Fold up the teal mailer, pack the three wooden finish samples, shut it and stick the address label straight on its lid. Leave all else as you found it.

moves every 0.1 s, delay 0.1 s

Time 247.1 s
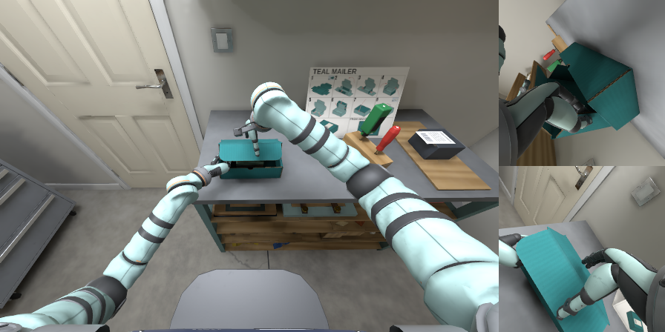C551 R501595351503600491472509595081t512490603i518588604m503589605e568580304 L474613355494519598400500494000t511470604i515460604m504457604e416620251 E500546

hold
R500499499500500500500
hold
Lt503492498i502509497
Lt501497499i501503499
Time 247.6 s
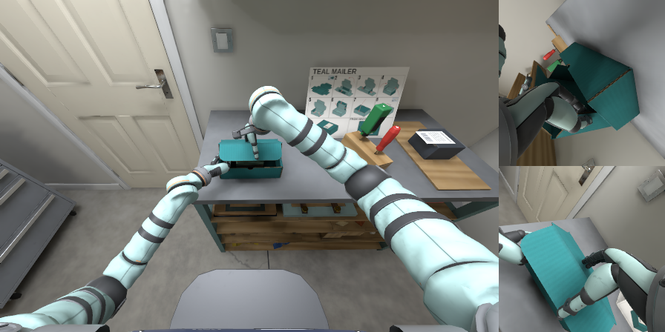C551 R501597351503599489472512595081t512490603i517588604m503589605e568580304 L474613355494519598400500494000t511470604i515460604m504457604e416620251 E500546

Lt500501500i499500500m500499500
L500498500t500501500i498498500m500498500
Lt500501500i499497500m500497500
Ri501499500 L500498498t500502500i499496500m500497500
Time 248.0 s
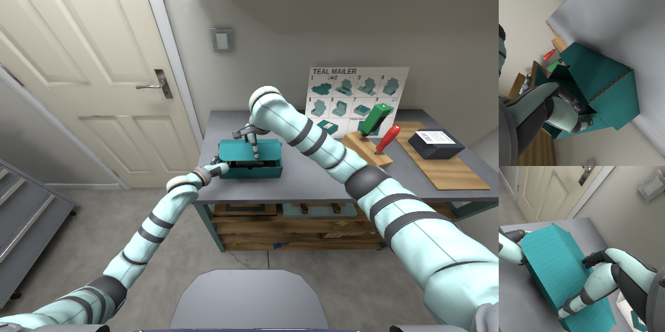C551 R501597351503599489472512595081t512490603i518589604m503589605e568580304 L474613355494519598400500494002t511472604i515459605m504456604e416620251 E500546

L500497495500501500500t501505500i498489501m500492501
L501496488t501508500i500481500m500489501
Ri500498500 L501495481t501506501i501484500
Ri500496501 L496493478t501502500i503491499m500495500e499504481
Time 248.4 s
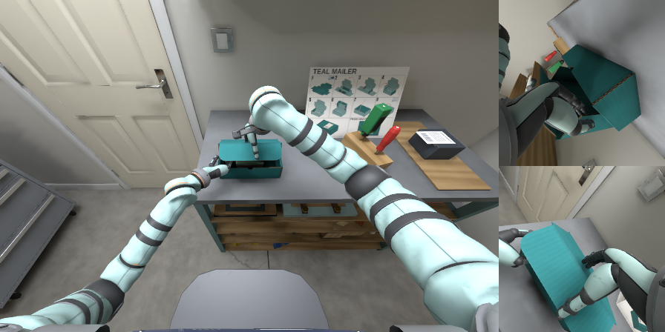C551 R501597350503599489472512595081t512490603i518588604m503589605e568580303 L474612351495519598400500494019t512478604i514448605m504446605e415620249 E500546

Ri500495501 L488491480t501499500i502498500
Ri499493502 L477489487499500500500
Ri499492502 L468488496497500499500t500495500i502501500m500502500
Ri499492502 L471488512491501496500t500495500i501504500m500504500
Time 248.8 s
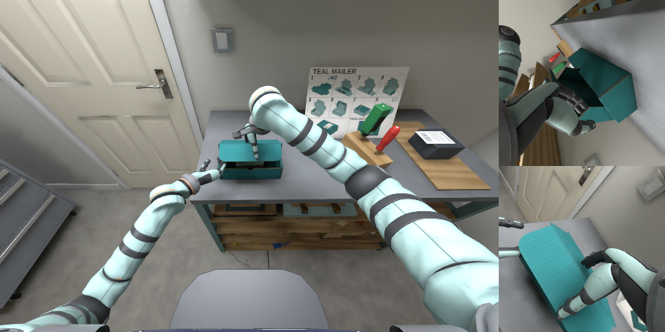C551 R501597351503599489472512595081t512490603i518583605m503589605e568580304 L464608345495522597400501494022t512478604i517443605m504444605e406618243 E500546

Ri500493502 L480488527485502492500i501504500m500504500
Ri500494501 L489488541478503489500t500496500i500504500m500504500e480468555
Ri500495501 L496488549473504488500t500497500i500504500m500504500e488462565
L501488549473504488500t500497500i500504500m500504500e499460564
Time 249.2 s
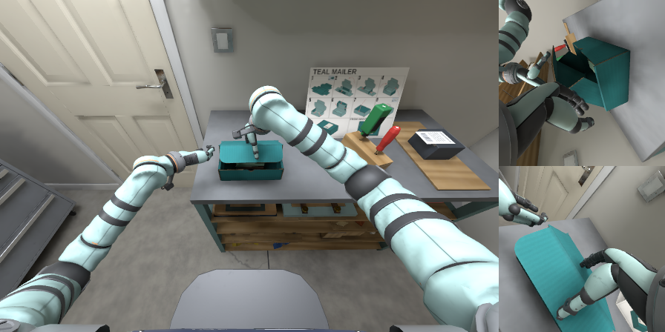C551 R501597351504599489472512595081t512490603i517578606m503589605e568580304 L459605358503546589401512496013t512473604i518447605m504448605e398608258 E500546

L506490546474504489500t500496500i500504500m500504500e510463558
Ri500499500 L517493539477504490500i500505500m500504500
L529498531480505491500t500496500i500505500m500504500
L540503524483505492500t500496500i500505500m500505500
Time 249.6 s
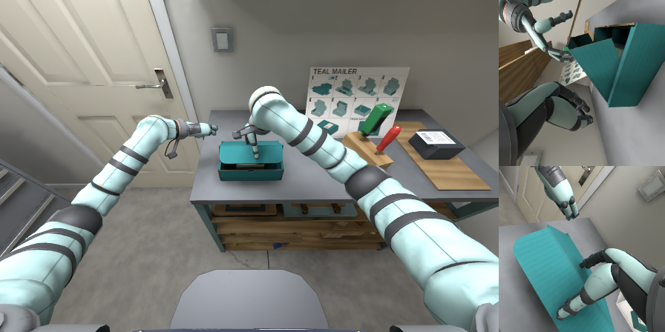C551 R501597350504599489472512595080t512490603i517577607m503589605e568580303 L464603377518574565404527495004t513469604i518452605m504453605e402593283 E500546

Ri501500500 L547507519485505493500t500496500i500505500m500505500
L546511513488504494500t500496500
L541513507491503496500t501491497i500507497m500503498
L531515499495502498500t503477489i498516492m500507496
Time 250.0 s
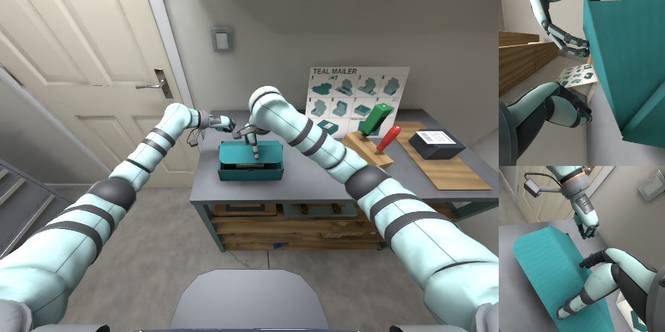C551 R501597350503599489472512595081t512490603i518578607m503589605e568580303 L482607385530583547407537495000t513466605i518457606m504458605e419586297 E500546

Ri499500500 L520517494t502483493i499512495m500505497
L510516494t501494498i499505499m500502500
L503513496t501500500i498501500m500500501
L501507498t500501500i497500500
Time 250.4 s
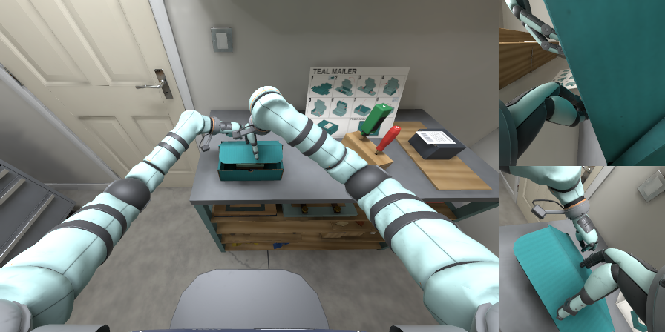C551 R501597350503599489472512595081t512490603i517579606m503589605e568580303 L489614384532584544408538495000t512462603i520459605m503458605e427588298 E500546

Li499500500
L501499498
Lt501497499i500502499m500501499
hold
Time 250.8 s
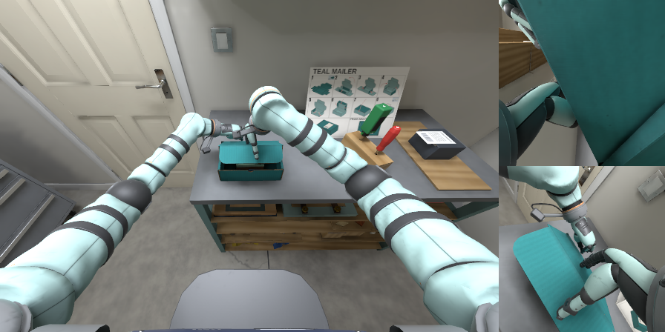C551 R501597350503599489472512595081t512490603i517579606m503589605e568580303 L489616383532584544407538495000t511464604i518458606m503458605e427589298 E500546

Ri500501500 L500498499t501497499
hold
hold
R501501496505500501500t500506501i500498501m500497500
R502503493510500503500t500509501i500498499m500492500
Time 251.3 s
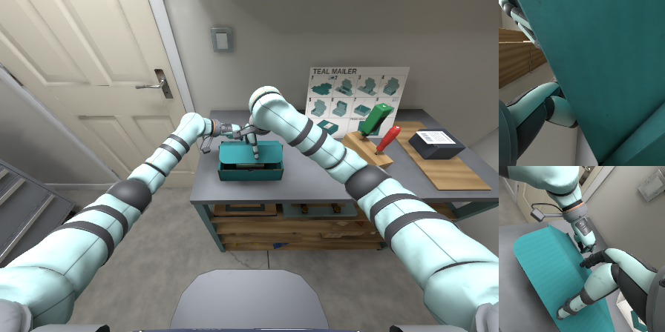C551 R501597350503599490472511595081t512490603i517580606m503588605e568580303 L489616384532584544407538495000t511464604i519458605m503458605e427589298 E500546

R503503493511500503500i500503499m500495500
R503503494510500503500t500506500i501505499m500495500
R502503496510500503500t500505501i500499500m500499500 Li500501500
R501503499510500503500t500507501i500494501m500497500
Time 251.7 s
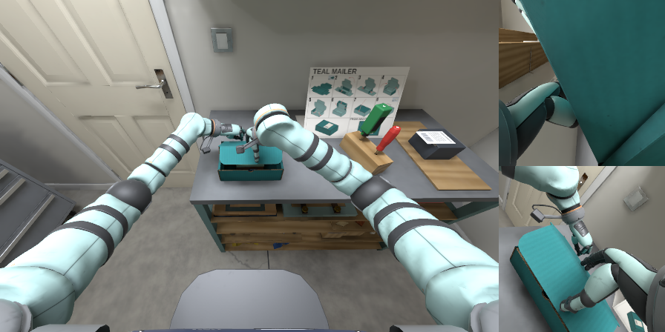C551 R502599349498600508472492596070t513500604i518584606m504581605e573587299 L489616384532584544407537495000t511464604i519458605m503458605e427589298 E500546

R501503500510500503500t500507501i500493500m500497500
R501503499511500503500
R502504499513501504500 Lt500498499
R502505499513500504500t501505500i500496500m500498500
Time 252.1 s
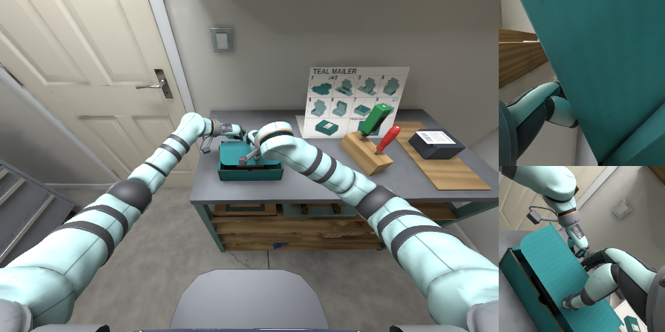C551 R502600349494597522473477593063t512503605i518579606m504579605e576590296 L489616384532584544407538495000t512464604i519458606m503458605e427588298 E500546

R502505499513500503500
R501505500512500503500t501504500i500496500m500498500 Li499502499
R501503500509500503500t500505500i500496500m500498500
R501502500507500502500i500496500m500497500
